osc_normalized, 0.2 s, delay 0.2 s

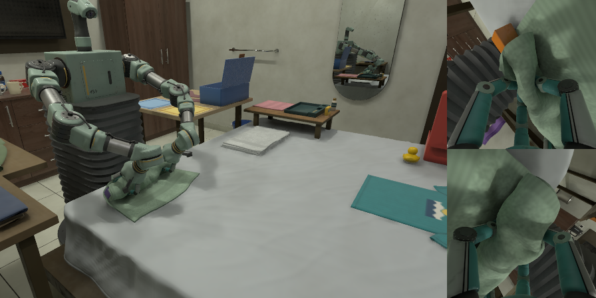R 408 -177 56, -74 -2 -67, -67 -2 74, 36, tips 0 -41 146, 11 14 142, -14 14 142. L 404 30 59, -74 -2 -67, 67 2 -74, 12, tips 0 24 144, 10 -5 142, -7 -3 141. Base. Camera 1279 -788 597, -50 78 -37, 84 54 0

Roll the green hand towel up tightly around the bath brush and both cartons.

[0.056, 0.004, -0.012, 0.005, -0.182, -0.001, 0.82, 0.000, -0.157, 0.077, 0.195, 0.111, 0.126, -0.195, 0.111, 0.126, 0.081, 0.003, -0.014, 0.003, -0.172, 0.000, 0.72, 0.000, 0.000, 0.000, -0.004, 0.006, 0.004, 0.000, 0.000, 0.000, 0.000, 0.000, 0.000]
